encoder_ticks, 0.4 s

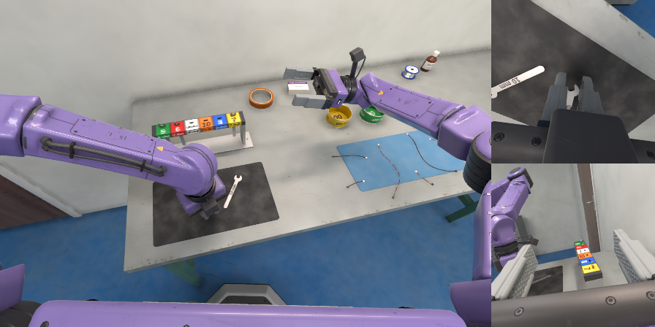R joints 92 35 62 59 60 -98 97, 601 -107 226, -13 98 16, 99 13 0, 94. L joints 117 35 53 131 -69 -70 -38, 347 99 39, 3 -2 -100, -56 83 -3, 18. Torso joints 698. Camera 121 2 601, 55 1 -83, 2 -100 0
3094,2448,2757,2714,2727,928,3148,94,3376,2449,2651,3542,1267,1252,1619,18,698

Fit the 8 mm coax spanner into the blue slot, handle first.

3094,2448,2757,2714,2726,928,3149,94,3420,2436,2694,3534,1087,1370,2001,0,697
